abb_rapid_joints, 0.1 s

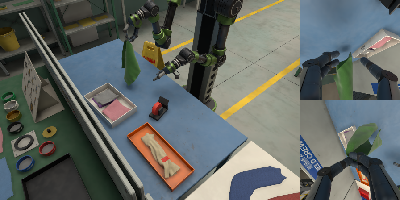R joints -23 26 131 -27 -84 -159, 608 -80 362, 59 6 -81, -80 21 -57, 0, tips 0 -2 142, 12 6 145, -12 7 145. L joints -3 -10 131 3 -53 -137, 538 124 151, 49 -52 -70, 85 47 25, 51, tips 0 35 145, 12 -33 146, -12 -33 146. Torso joints 578. Base. Camera 1140 888 944, -40 -57 -72, -80 60 -3
T_ROB_R: MoveAbsJ [-22.8,26.3,131.2,-27.2,-84.5,-159.3], vmax, fine, tool0;
T_ROB_R: g_MoveTo 0.0;
T_ROB_R: Set_thumb [0.0,-2.2,141.8];
T_ROB_R: Set_index [11.5,5.9,144.9];
T_ROB_R: Set_middle [-11.5,6.7,145.4];
T_ROB_L: MoveAbsJ [-2.9,-9.7,131.2,3.5,-53.2,-137.0], vmax, fine, tool0;
T_ROB_L: g_MoveTo 50.8;
T_ROB_L: Set_thumb [0.0,34.6,145.2];
T_ROB_L: Set_index [11.5,-33.4,146.3];
T_ROB_L: Set_middle [-11.5,-33.1,146.3];
Set_torso [577.9];
Set_base [0.0,0.0,0.0];

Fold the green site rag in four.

T_ROB_R: Set_thumb [0.0,5.7,137.6];
T_ROB_R: Set_index [11.5,-3.2,140.7];
T_ROB_R: Set_middle [-11.5,-3.3,140.9];
T_ROB_L: Set_thumb [0.0,34.3,145.3];
T_ROB_L: Set_index [11.5,-33.1,146.3];
T_ROB_L: Set_middle [-11.5,-33.5,146.3];
